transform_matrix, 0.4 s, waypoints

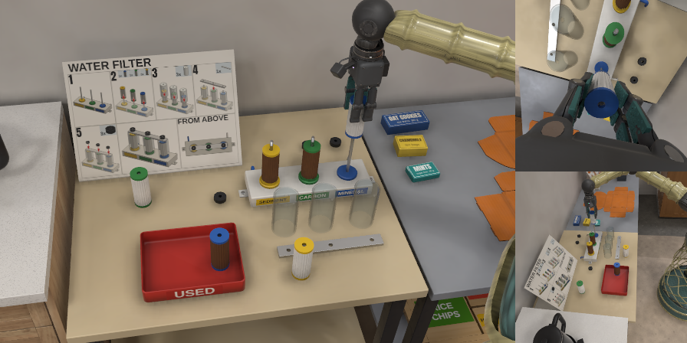R 650 -612 245, -1 0 -100, 75 -66 -1, 38. Camera 135 426 1132, 44 -57 -70, -78 -63 2
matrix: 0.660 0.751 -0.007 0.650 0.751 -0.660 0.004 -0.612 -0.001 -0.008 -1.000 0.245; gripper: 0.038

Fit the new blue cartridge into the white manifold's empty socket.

matrix: 0.660 0.751 -0.007 0.651 0.751 -0.660 0.005 -0.612 -0.001 -0.009 -1.000 0.236; gripper: 0.028
